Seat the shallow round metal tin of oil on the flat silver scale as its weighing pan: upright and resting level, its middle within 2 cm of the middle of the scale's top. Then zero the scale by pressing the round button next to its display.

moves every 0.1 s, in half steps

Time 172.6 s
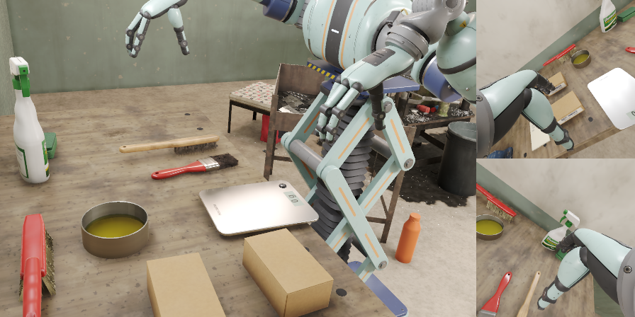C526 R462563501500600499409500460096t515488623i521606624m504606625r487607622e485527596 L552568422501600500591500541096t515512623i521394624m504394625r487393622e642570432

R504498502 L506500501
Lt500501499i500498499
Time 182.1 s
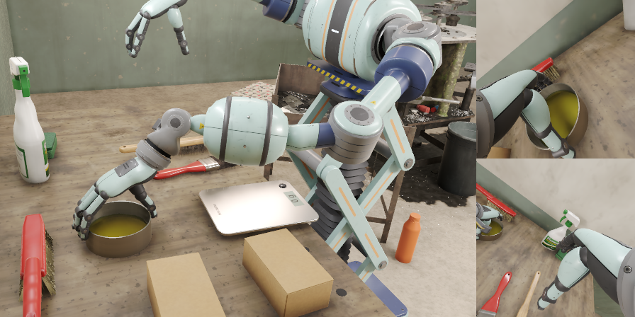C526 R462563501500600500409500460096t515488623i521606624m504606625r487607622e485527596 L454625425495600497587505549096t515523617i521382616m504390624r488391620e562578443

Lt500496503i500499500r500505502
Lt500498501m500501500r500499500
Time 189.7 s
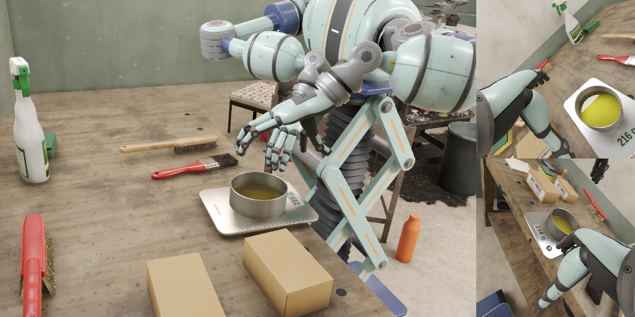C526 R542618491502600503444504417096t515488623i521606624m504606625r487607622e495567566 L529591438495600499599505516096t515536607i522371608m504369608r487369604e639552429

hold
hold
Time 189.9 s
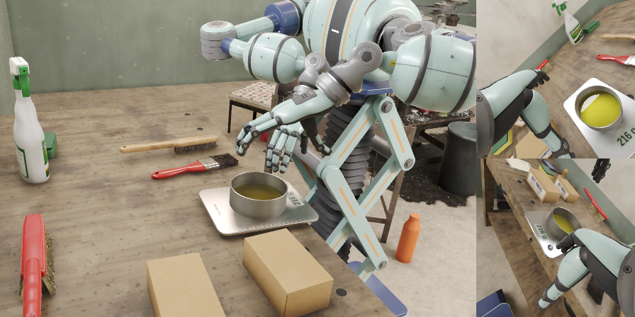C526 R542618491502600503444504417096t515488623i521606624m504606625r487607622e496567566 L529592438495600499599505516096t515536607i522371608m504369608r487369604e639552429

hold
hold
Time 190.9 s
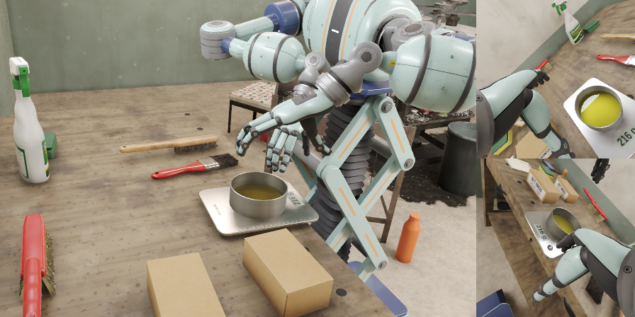C526 R542618491502600503444504417096t536500625i522611622m504611625r487608621e496567566 L529592438495600499599505516096t515536607i522371608m504369608r487369604e639552429

Rt553577470i505533478m500531489r497520491
Rt517586455i504526478m500531485r496531480
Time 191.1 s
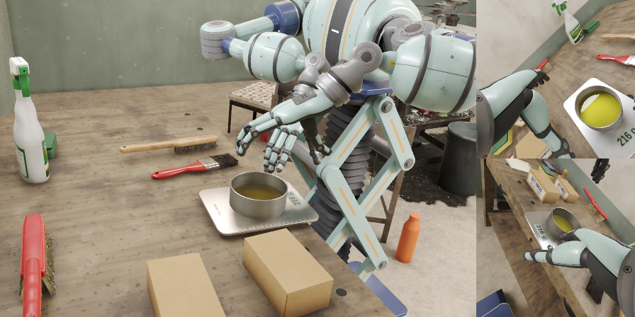C526 R542618491502600503444504417066t579552605i525633608m504633618r485624615e496567566 L529592438495600499599505516096t515536607i522371608m504369608r487369604e639552429

Rt488565462i503516484m501522486r496523483
Rt479534480i501506493m501511491r498513489
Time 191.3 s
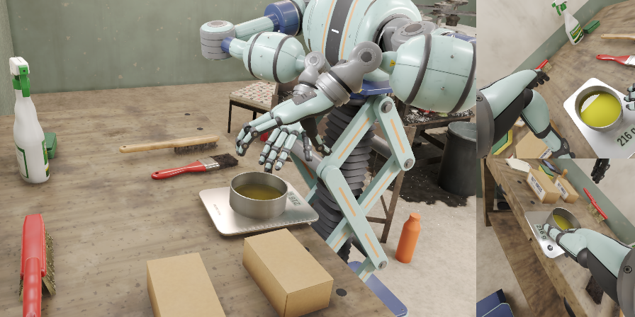C526 R542618491502600503444504417034t568595578i526641600m504647608r483641602e496567566 L529592438495600499599505516096t515536607i522371608m504369608r487369604e639552429

Rt488511495m500506494r499502498
Rt494500504i501493507m500485511r500492507
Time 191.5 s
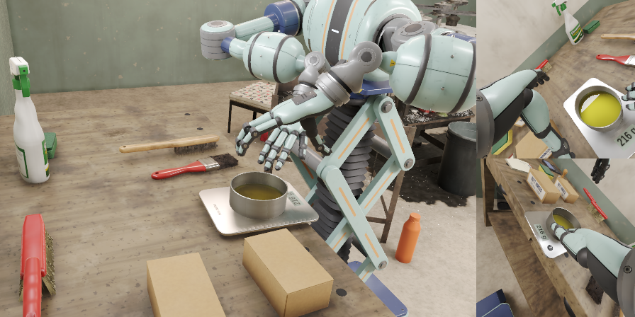C526 R542618491502600503444504417029t561600577i526640602m504649606r483641601e496567566 L529592438495600499599505516096t515536607i522371608m504369608r487369604e639552429

Rt492491511i502485513m500427518r503452521
Rt485485515i503478516m501395482r506408499
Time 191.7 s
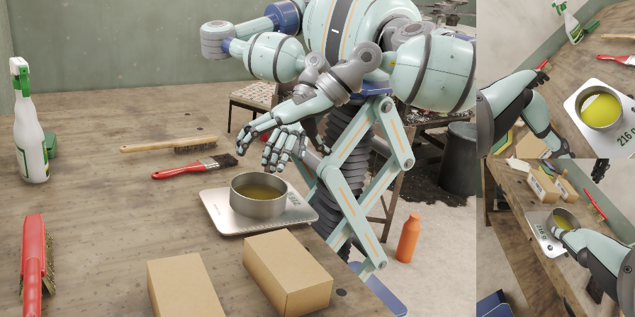C526 R542618491502600503444504417002t554595586i528627613m504596626r484608619e496567566 L529592438495600499599505516096t515536607i522371608m504369608r487369604e639552429

Rt477483512i502482511m501420444r507412456
Rt482488506m501467448r505452441
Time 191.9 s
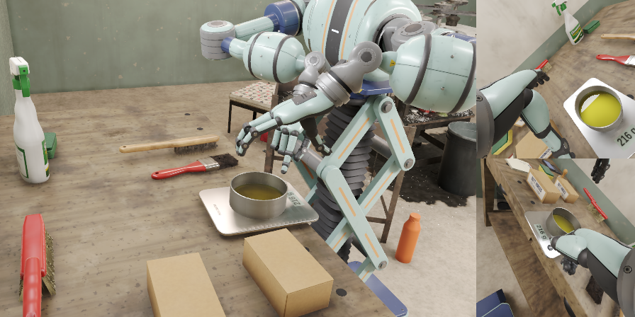C526 R542618491502600503444504417000t539584593i529612622m505540579r490539584e496567566 L529592438495600499599505516096t515536607i522371608m504369608r487369604e639552429

Rt490493502i500498500m500496477r502489463
Rt497496501i500499500m500500493r500500489
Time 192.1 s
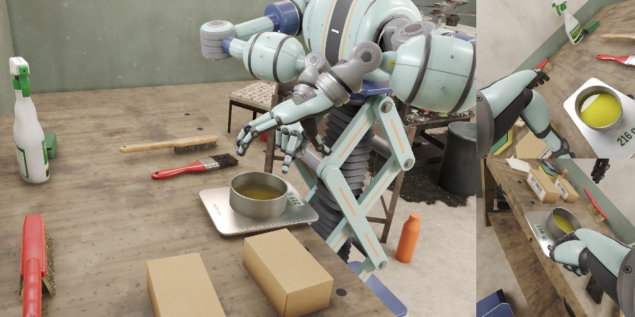C526 R542618491502600503444504417000t533580594i528609623m505539569r490537563e496567566 L529592438495600499599505516096t515536607i522371608m504369608r487369604e639552429

Rt499497501i500501499m500501495r500501494
R503502501m500501496
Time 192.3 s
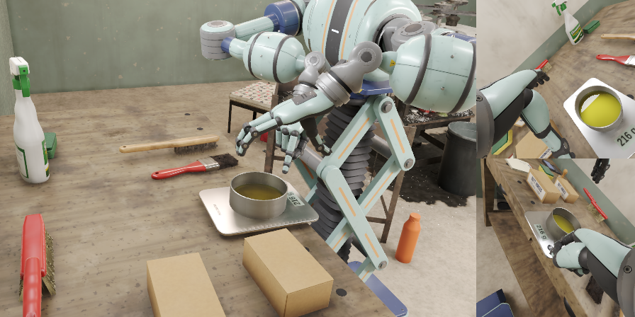C526 R542618491502600503444504417000t533579595i528607624m505540565r490538560e496567566 L529592438495600499599505516096t515536607i522371608m504369608r487369604e639552429

R504506500t500499500e494520513
R504510500e497532514
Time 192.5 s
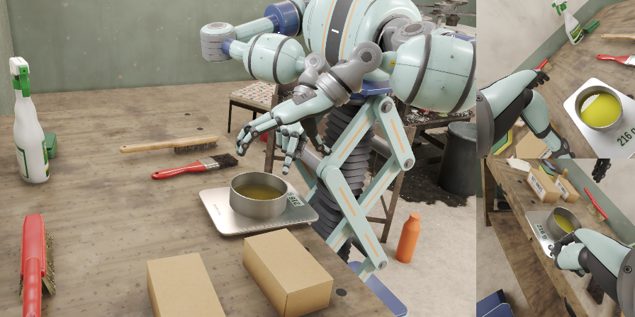C526 R543619491502600503444504417000t533578595i528607624m505540564r490538558e496568566 L529592438495600499599505516096t515536607i522371608m504369608r487369604e639552429

R504510500e499534513
R503512501e499528513
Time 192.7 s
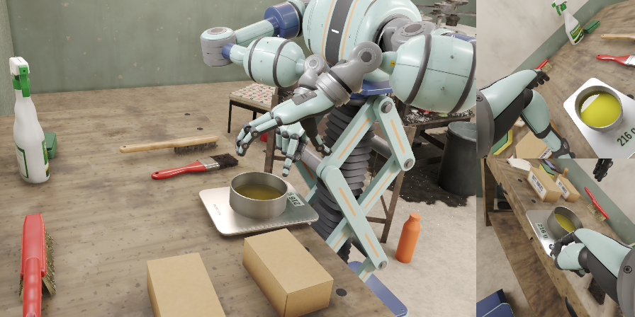C526 R543620490502600503444504417000t533578595i528607624m505540564r490538558e496572566 L529592438495600499599505516096t515536607i522371608m504369608r487369604e639552429

R504512500
R504510500
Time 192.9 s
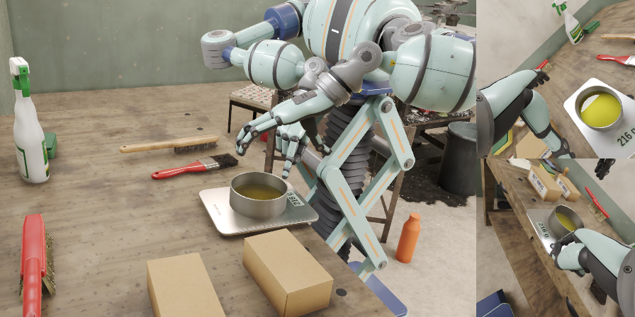C526 R543621490502600503444504417000t533578595i528607624m505540564r490538558e497574566 L529591438495600499599505516096t515536607i522371608m504369608r487369604e639552429

R504510500
R503510501
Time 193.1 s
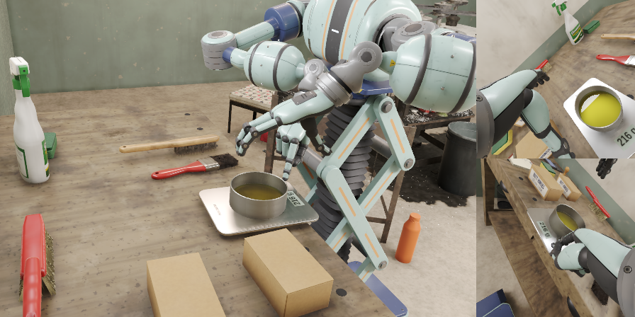C526 R543623490502600503444504417000t533578595i528607624m505540564r490538558e497574566 L529592438495600499599505516096t515536607i522371608m504369608r487369604e639552429

R503512501
R503512501
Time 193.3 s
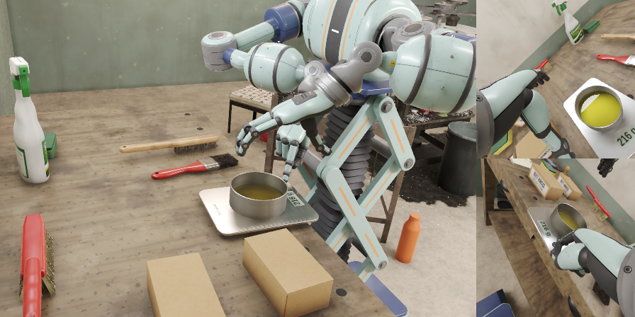C526 R543624490502600503444504417000t533578595i528607624m505540564r490538558e497575566 L529592438495600499599505516096t515536607i522371608m504369608r487369604e639552429

R503512501e497522514
R503510501e498530515
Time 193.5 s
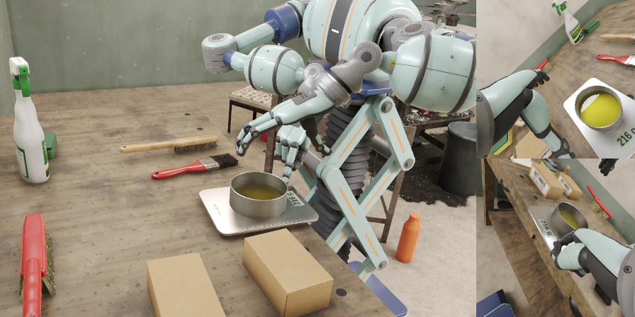C526 R543625490502600503444504417000t533578595i528607624m505540564r490538558e497576566 L529592438495600499599505516096t515536607i522371608m504369608r487369604e639552429

R502512503i501503498e499532517
R502514503i501503498e498524515
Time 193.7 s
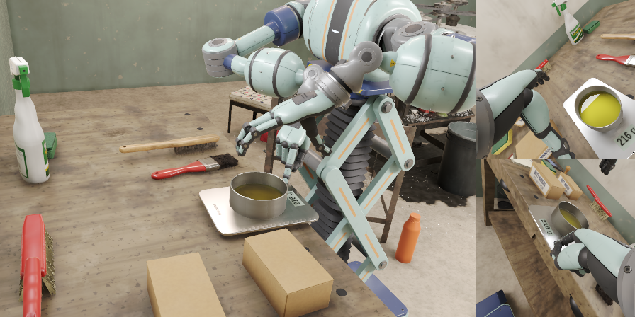C526 R543626490502600502444503417000t533578595i528608623m505540564r490538558e498579567 L529591438495600499599505516096t515536607i522371608m504369608r487369604e639552429

R501498502500500500500i501503497e494500509 L503500501
Ri501503497
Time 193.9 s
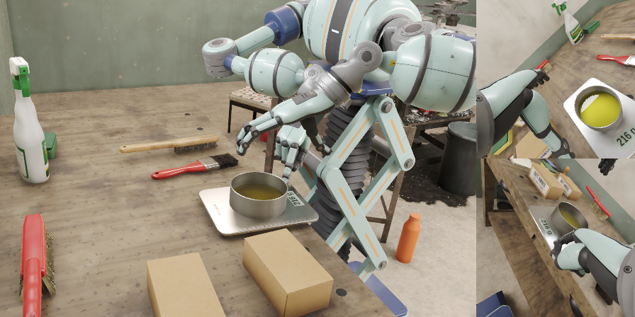C526 R543625490501600501444502417000t533578595i529609622m505540564r490538558e498580567 L529592438495600499599505516096t515536607i522371608m504369608r487369604e639552429

Ri501503497
Ri501502497
